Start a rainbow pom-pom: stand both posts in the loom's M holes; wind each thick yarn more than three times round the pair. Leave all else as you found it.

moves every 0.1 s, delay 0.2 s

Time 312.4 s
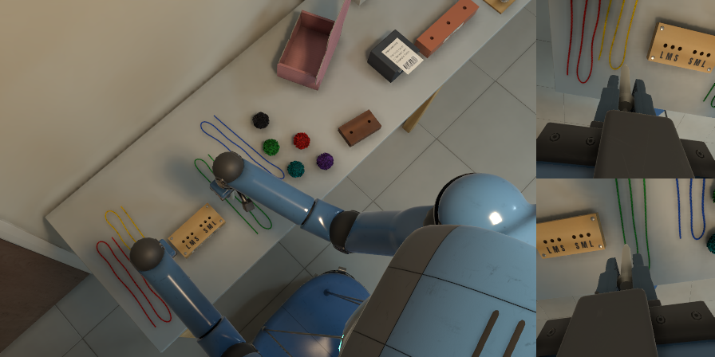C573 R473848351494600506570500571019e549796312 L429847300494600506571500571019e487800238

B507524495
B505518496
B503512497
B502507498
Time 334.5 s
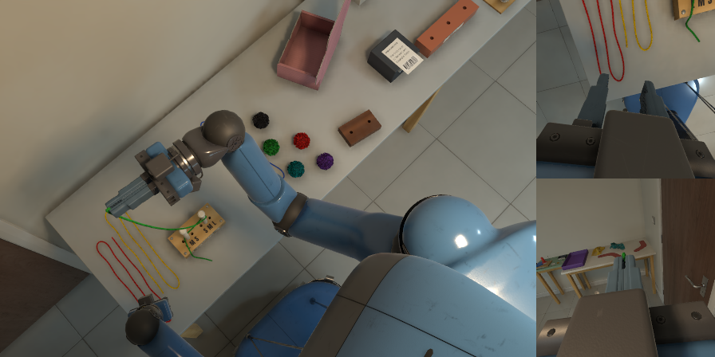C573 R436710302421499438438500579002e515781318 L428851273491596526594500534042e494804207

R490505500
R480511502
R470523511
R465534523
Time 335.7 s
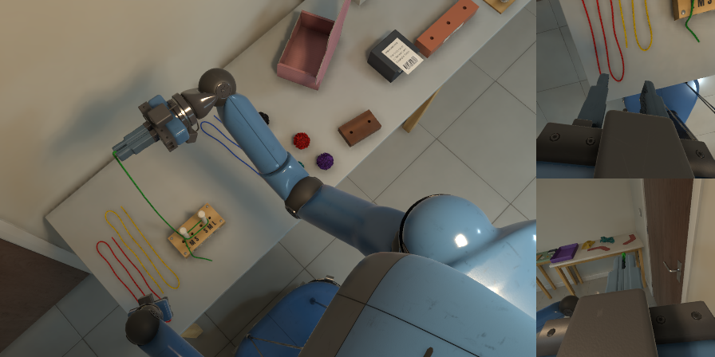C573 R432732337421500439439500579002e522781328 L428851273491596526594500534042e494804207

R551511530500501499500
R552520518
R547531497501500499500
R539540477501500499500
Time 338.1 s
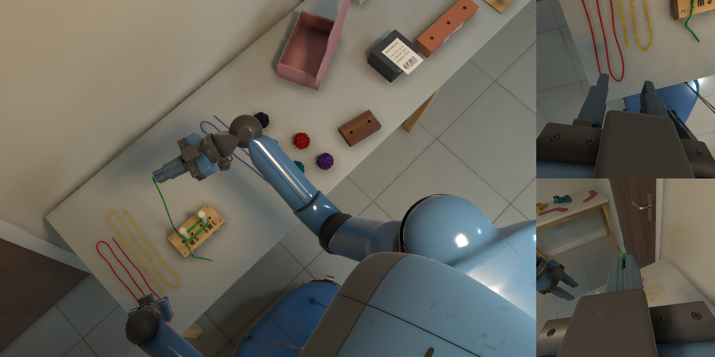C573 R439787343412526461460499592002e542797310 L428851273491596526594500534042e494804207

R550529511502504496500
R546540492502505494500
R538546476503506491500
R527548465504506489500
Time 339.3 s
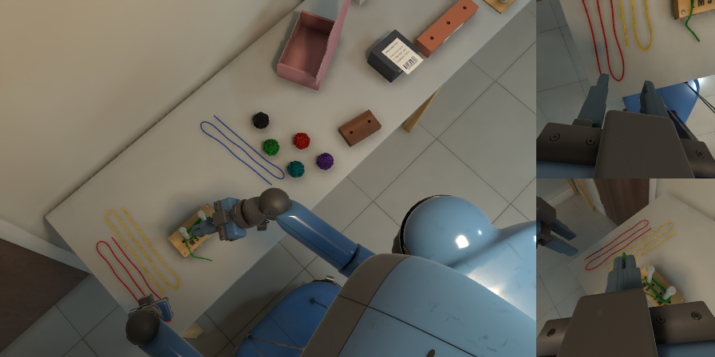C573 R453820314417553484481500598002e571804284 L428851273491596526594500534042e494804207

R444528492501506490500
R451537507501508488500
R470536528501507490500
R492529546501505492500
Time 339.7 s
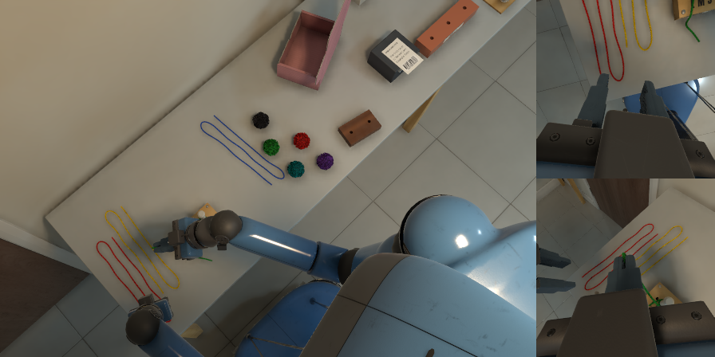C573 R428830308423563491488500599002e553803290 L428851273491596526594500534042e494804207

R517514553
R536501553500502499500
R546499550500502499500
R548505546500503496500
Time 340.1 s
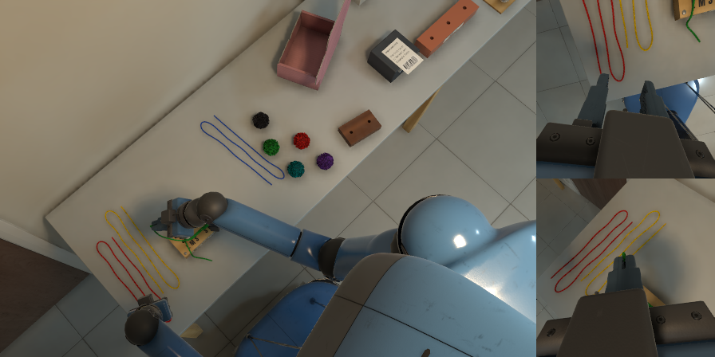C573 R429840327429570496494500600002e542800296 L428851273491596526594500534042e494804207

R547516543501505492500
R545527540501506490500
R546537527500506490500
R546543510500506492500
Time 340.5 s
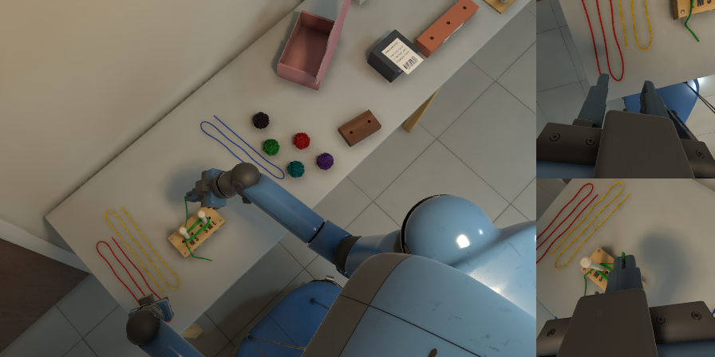C573 R450845347434575500499500600002e551802298 L428851273491596526594500534042e494804207

R541539483500505495500
R531531461500503497500
R507521449500502498500
R484515448500501497500
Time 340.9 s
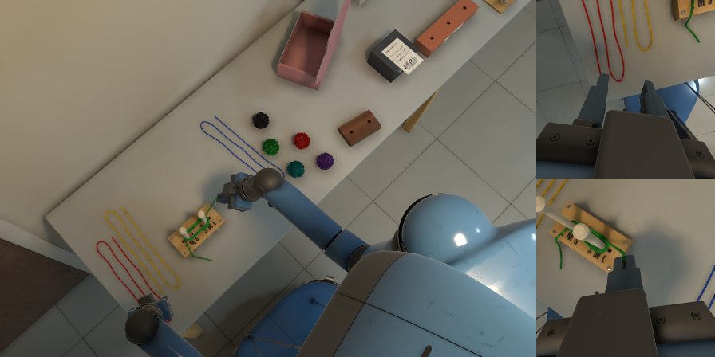C573 R469862346443582504507500600002e560804292 L428851274491596526594500534042e494804207

R469521458500501496500
R465530470499502496500
R477531483
R492525492
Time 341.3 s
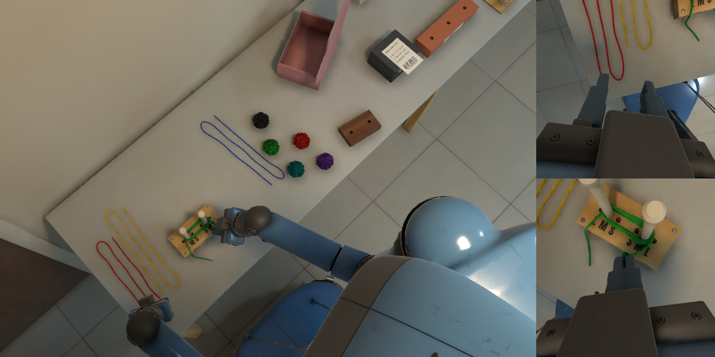C573 R461872326447585506510499600002e564804288 L428851273491596526594500534042e494804207

R500513497
R501503499
hold
hold
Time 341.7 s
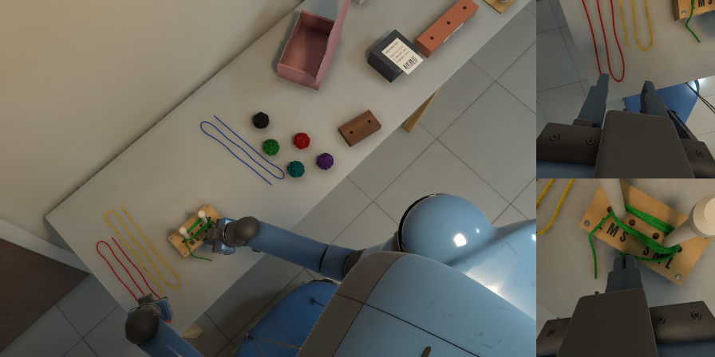C573 R457881322448585506511500599002e558803290 L428851273491596526594500534042e494804207

hold
hold
hold
R499500500
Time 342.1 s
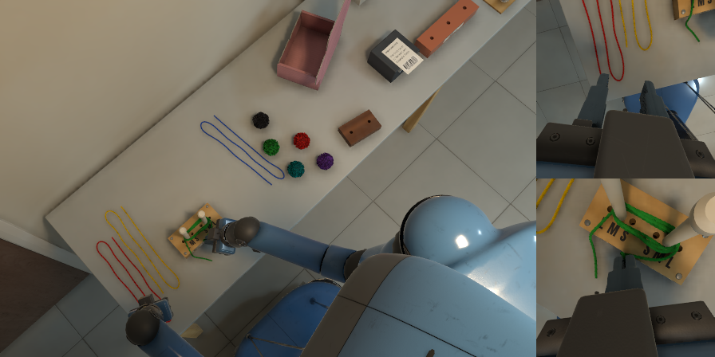C573 R457881322448585506511500599002e557803290 L428851273491596526594500534042e494804207

hold
R500500500
hold
hold
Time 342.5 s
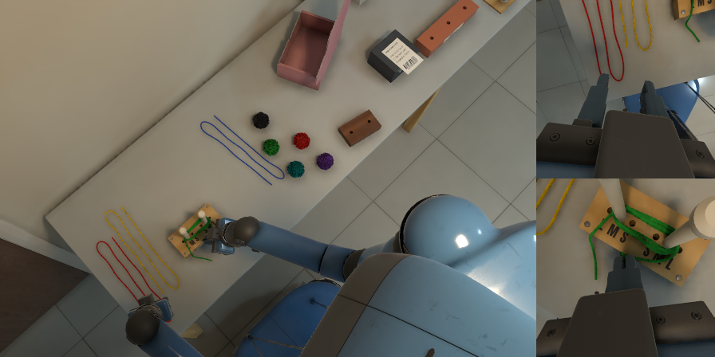C573 R457881322448585506511500599002e557803290 L428851273491596526594500534042e494804207

hold
hold
hold
hold
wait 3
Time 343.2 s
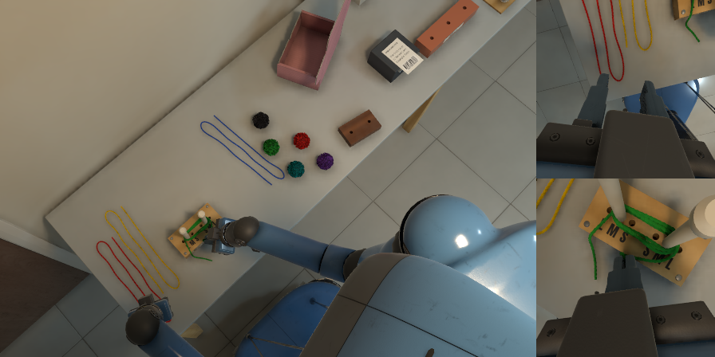C573 R457881322448585506511500599002e557803290 L428851273491596526594500534042e494804207

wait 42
R500500500500500500520 L500500500500499500474
L500503502
L499507504498498499500
L497512507496496498500
R500499500 L495517510495493497500
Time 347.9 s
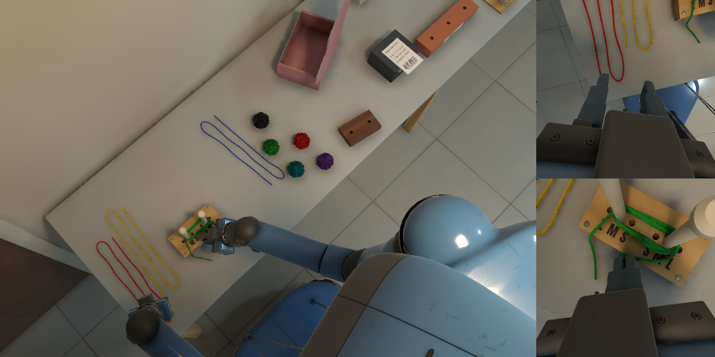C573 R457881322448585506511500599002e557803290 L428852274491596526594500535042e494804207

R502495499 L494524514494491496500
R505489498 L493529516492490495500
R510480496 L493530517492490495500
R516472495 L494528517492490496500
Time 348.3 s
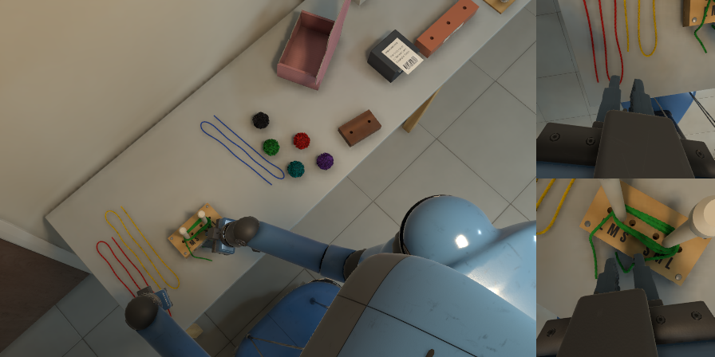C573 R457880322448585506511500599022e558803290 L426860278493598517590499544016e488804213

R524467500499502499500 L495524514493491497500
R531467508499504497500 L496519511495492497500
R536474518499505495500 L497513508496495498500
R539482527498507493500 L498508505498497499500
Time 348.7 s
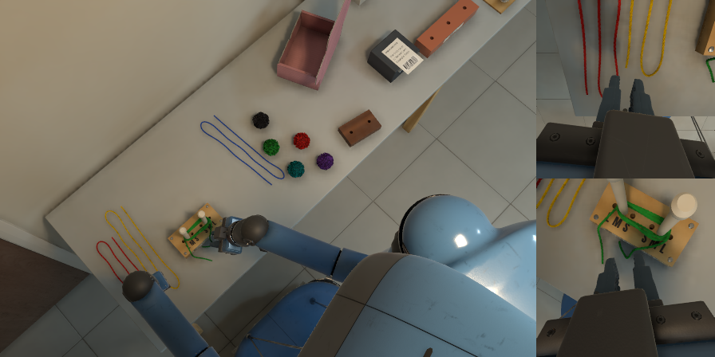C573 R464869321449586506512500599022e567804286 L423872285498600504582499557016e478802224

R541486530498508492500
R541487531498508491500
R541486531498508491500 L500500500500500500500
R540486530499508492500
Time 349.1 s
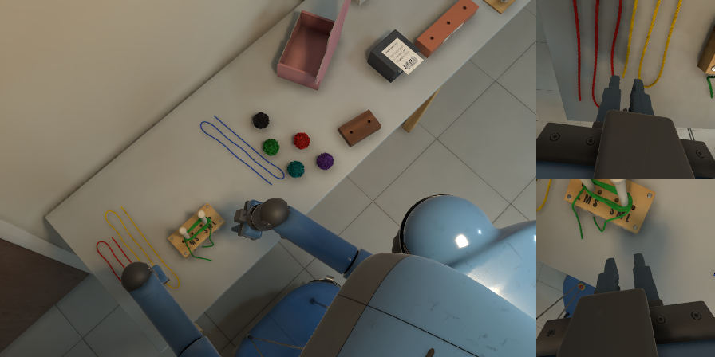C573 R481859331457590508521501598022e573804282 L422877288500600500578500562016e474801229

R536488527499507493500
R530490523499506494500
R521493516499505495500
R513496510
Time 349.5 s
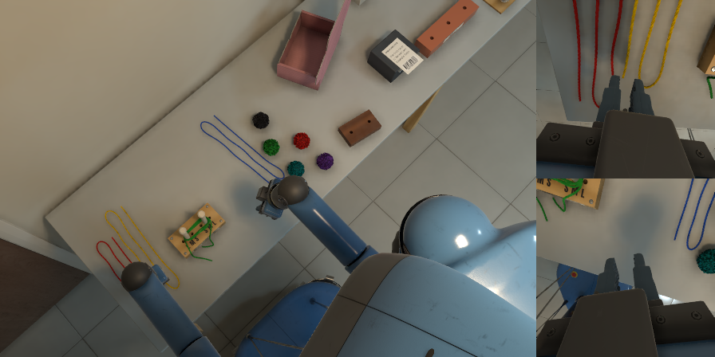C573 R499853344469595510533501595022e572804281 L422877288500600500578500562016e474801229

R506498505500501498500
hold
hold
hold
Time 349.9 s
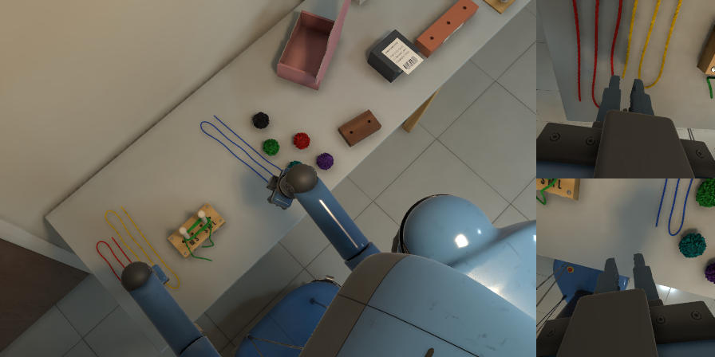C573 R505851349474596510537500593022e571804281 L422877288500600500578500562016e474801229

hold
R501500500
hold
R501500499
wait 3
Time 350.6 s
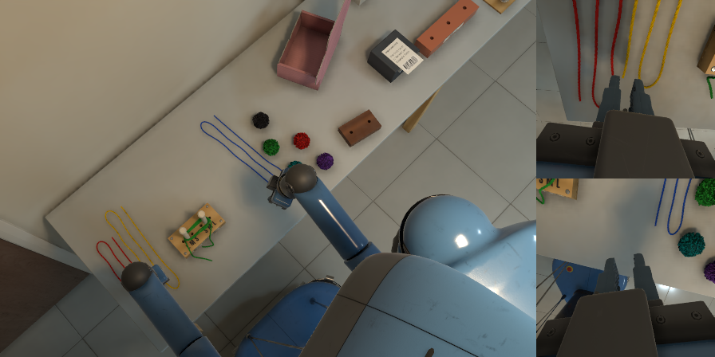C573 R506851349475596510537500593022e571804281 L422877288500600500578500562016e474801229

L500504500
L500509500
L500516500
L500521500
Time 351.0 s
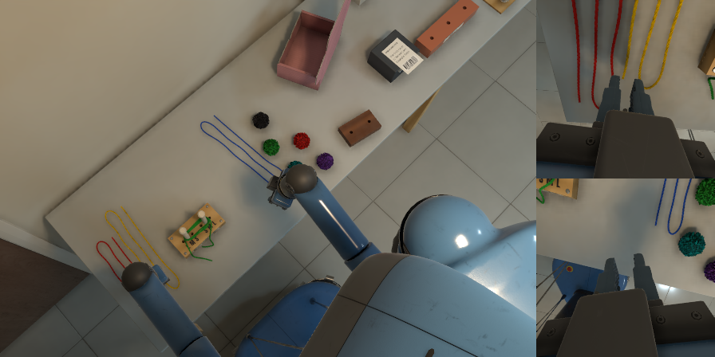C573 R506851349475596510537500593022e571804281 L422878288500600500578500562016e474801229

L500521500
L500517500
L500513500
L500509500
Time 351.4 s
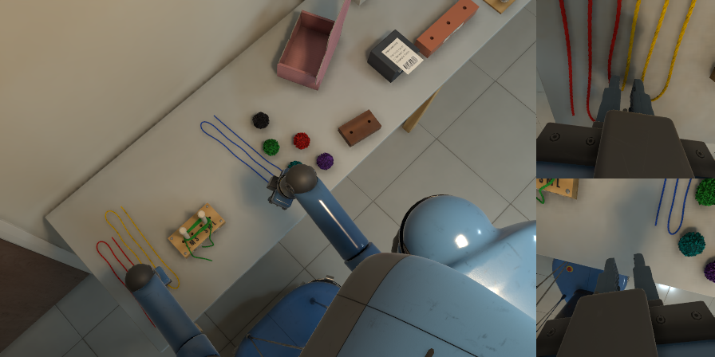C573 R506851349475596510537500593022e571804281 L422887288500600500578500562016e472800231

L500504500
hold
hold
hold
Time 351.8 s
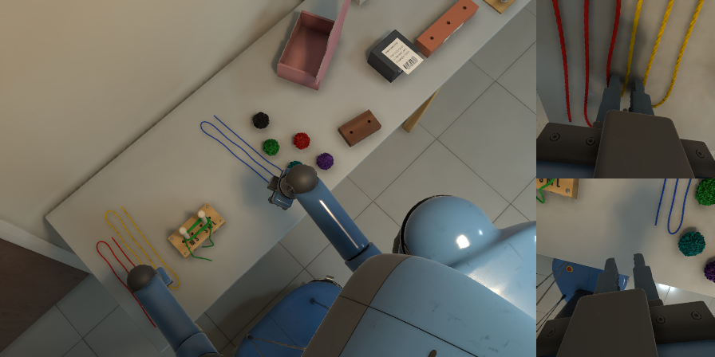C573 R506851348474596510537500593022e571804281 L422889288500600500578500562016e471799233

L500503500500500499484
hold
hold
hold
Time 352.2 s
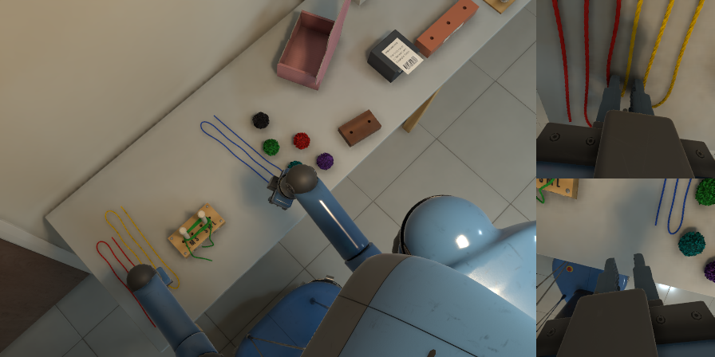C573 R506851349474596510537500593022e571804281 L422889288500600499578500562016e470799233

hold
hold
hold
hold
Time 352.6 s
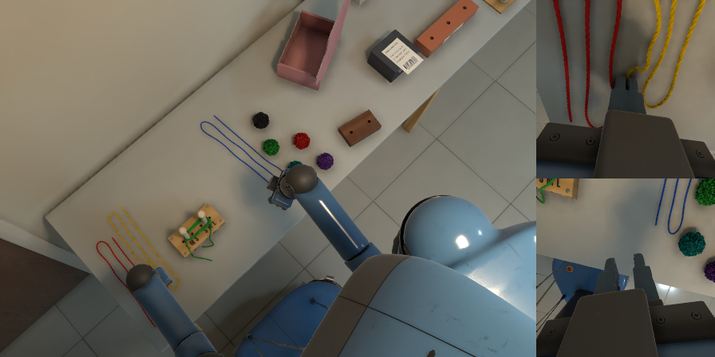C573 R506851348474596510537500593022e571804281 L422889288500600500578500562002e470799233

L501494500502502501500
L501483500504504502500
L500466500507507505500
L500453499509510507500
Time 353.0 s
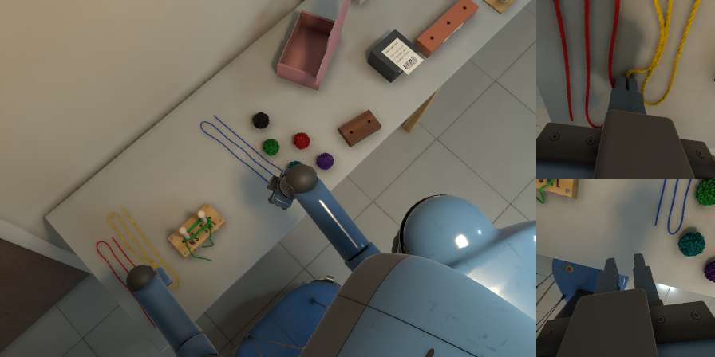C573 R506851349475596510537500593022e571804281 L422887288499600502580500560002e471800232

L501447499511512507500
L501446500512512506500
L501445503512512506500
L501445504513512506500
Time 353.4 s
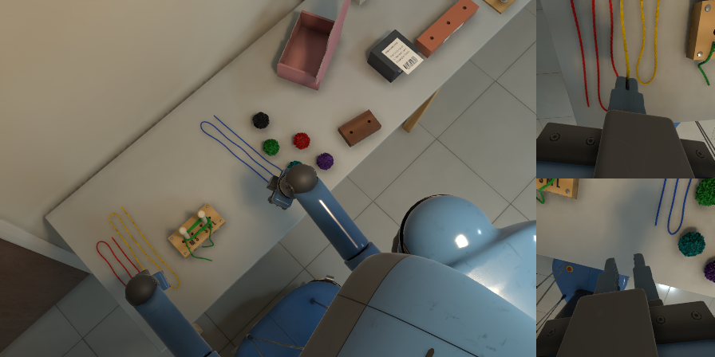C573 R506851349474596510537500593022e571804281 L422867288491598518588500547002e481803221

L501444505514513505500
L502442505516515505500
L504440505517515505500
L505439505518515504500
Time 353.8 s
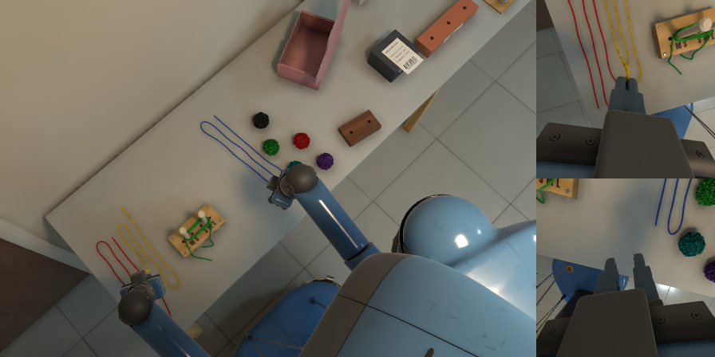C573 R506851349475596510537500593022e571804281 L423842290489591539596499529002e487804214

L506438505519515502500
L507437505520516501500
L507435504520516500500
L508434503520516499500
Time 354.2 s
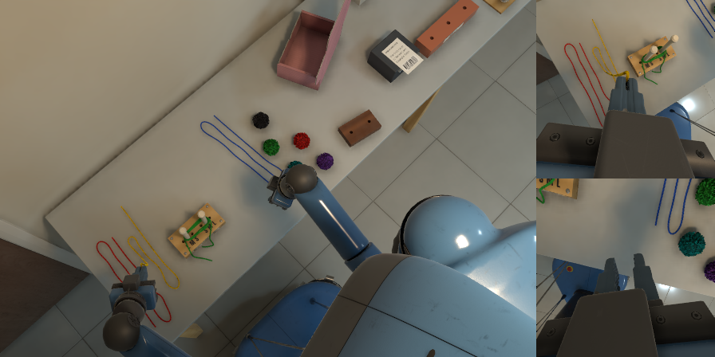C573 R506851349474596510537500593022e571804281 L425815292496576565600499507002e488804212

L510433502519516498500
L511432501518516498500
L512432499516515497500
L514432498514513496500
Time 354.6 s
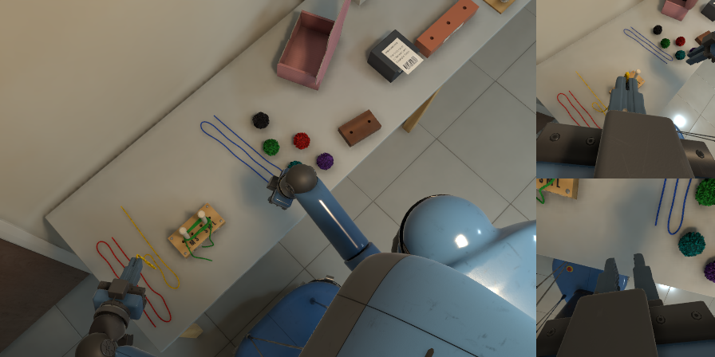C573 R506851349475596510537500593022e571804281 L429786293515554583598499482002e479803216

L515432496513512496500
L516432495511511496500
L517432494510509495500
L517432492509509495500
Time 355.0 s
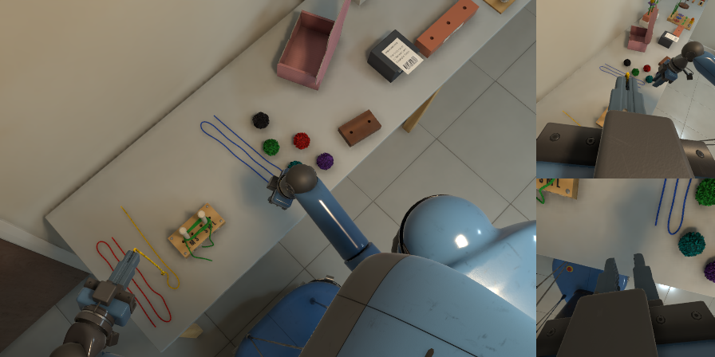C573 R506851349475596510537500593022e571804281 L435756291534535587593500464002e463800222

L518432492508509496500
L518433492507508496500
L518433493506507496500
L519433494506506497500
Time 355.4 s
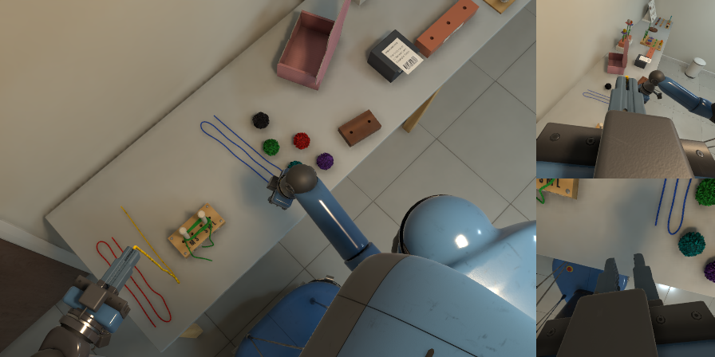C573 R506851349475596510537500593022e571804281 L443726288546522586588500452002e444790228

L519433495505505497500
L518434498505504497500
L518433502504504497500
L517434508504504497500
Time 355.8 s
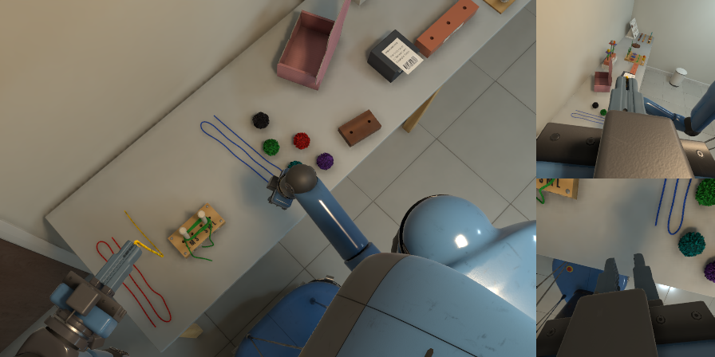C573 R505851349475596510537500593022e571804281 L451697286554514583584500445002e424772235

L514437518504503497500
L509442530503502497500
L503456545502502498500
L497472557502501498500
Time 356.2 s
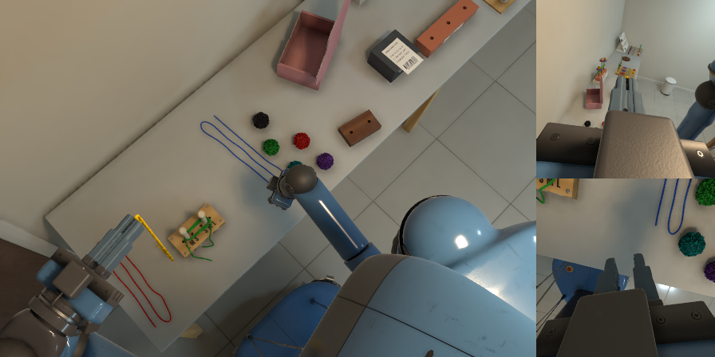C573 R505851348475596511537500593022e571804281 L457669291559507580581500441002e413747247

L497486561502501498500
L499496561502501499500
L504502558502500499500
L505507554502500499500
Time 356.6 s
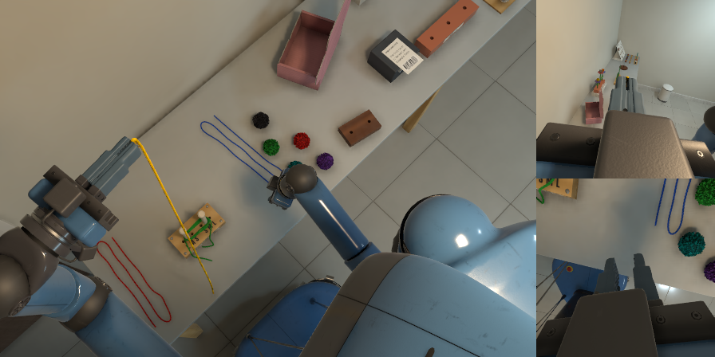C573 R506851349475596510537500593022e571804281 L457659315562504578579500438002e420736266

L495518547501500499500
L482530538501500499500
L469537519501500499500
L461536498500501499500
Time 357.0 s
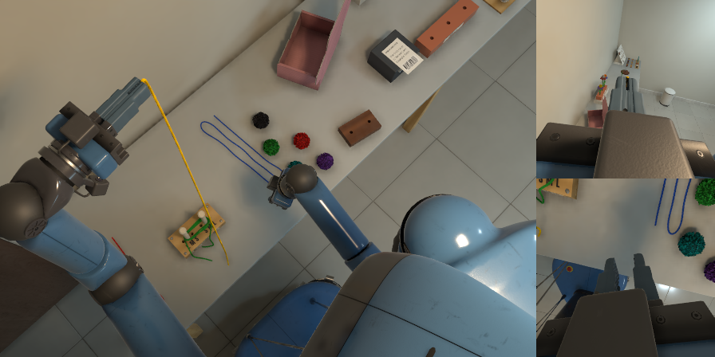C573 R506851349474596510537500593022e571804281 L457665338563501578578500437002e432740277

L455523480500501499500
L453510468
L457509461501500500500
L465516458
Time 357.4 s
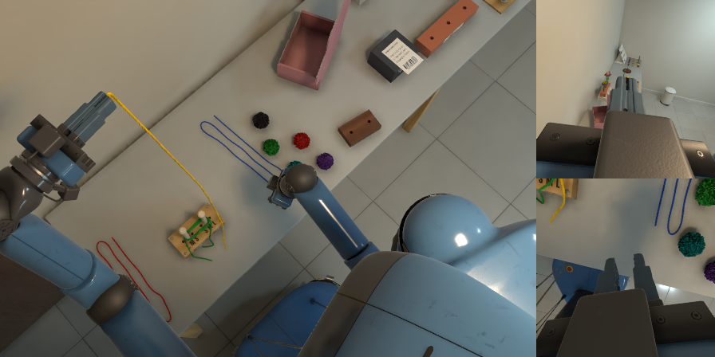C573 R505851349475596510537500593022e571804281 L439677336564500577577500436002e429750269

L479526458500501499500
L494535459
L515538466500501500500
L534537475
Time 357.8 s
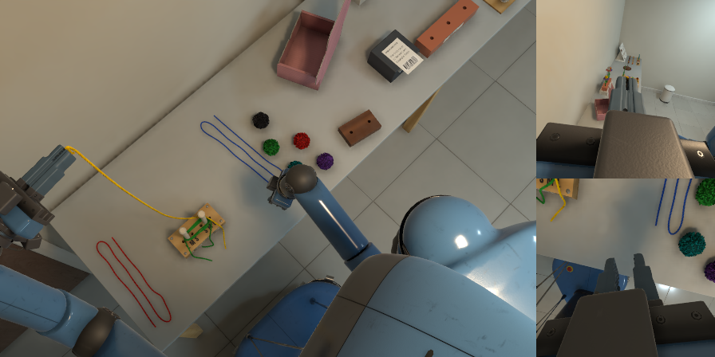C573 R505851349474596510537500593022e571804281 L425687317564498577577499436002e421756254

L549528490500501500500
L557518504
L559511517
L556506526
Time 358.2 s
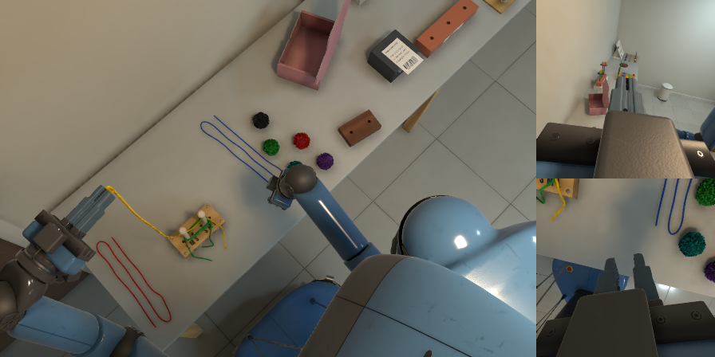C573 R505851348475596510537500593022e571804281 L441701308564498577577500436002e430773246

L549502535
L543501542
L536503547
L530506548
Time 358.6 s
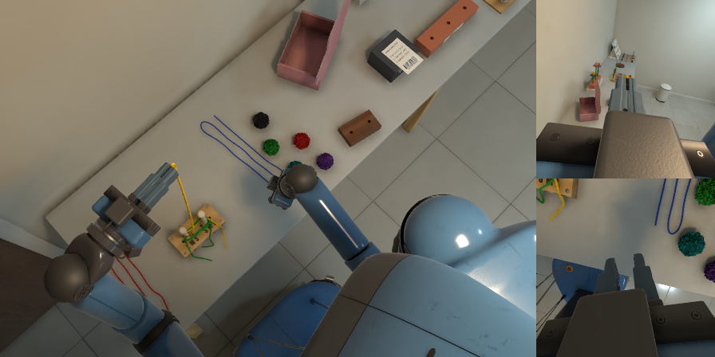C573 R506851349475596510537500593022e571804281 L464703321565498576576500435002e444779254

L519507540
L509507527
L502505513
hold
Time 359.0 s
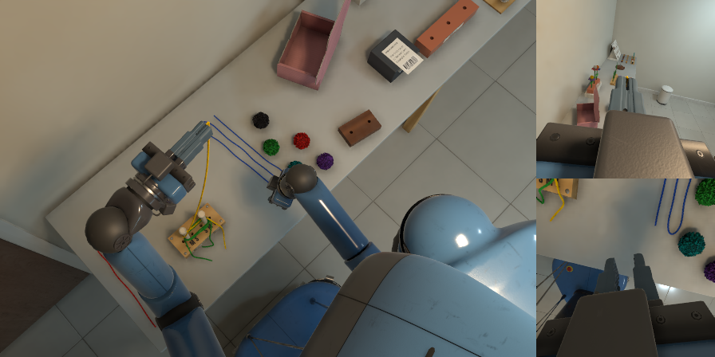C573 R506851349475596510537500593022e571804281 L476706340565498576576500435002e456779264

L499500500
hold
hold
hold
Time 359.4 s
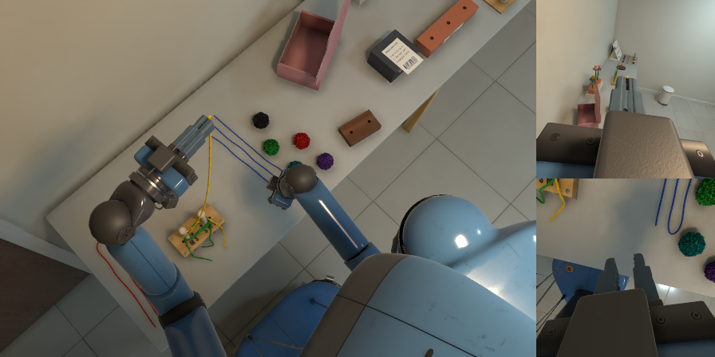C573 R505851349475596510537500593022e571804281 L476707341564498576577499436002e457779265

hold
L500499500
hold
hold
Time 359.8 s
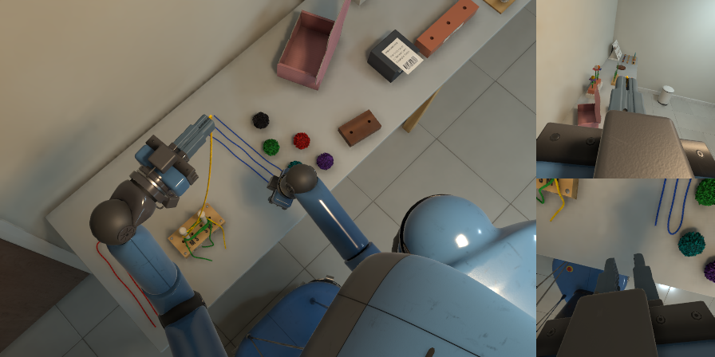C573 R506851349474596510537500593022e571804281 L476707342564498576576499436002e457779265

hold
hold
L500505510
L498512521
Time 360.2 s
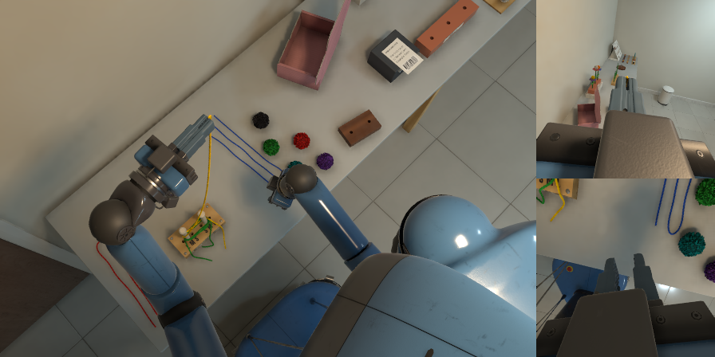C573 R506851349475596510537500593022e571804281 L476706342564498576576499436002e457779265

L489523530
L478534535
L465538528
L455535515
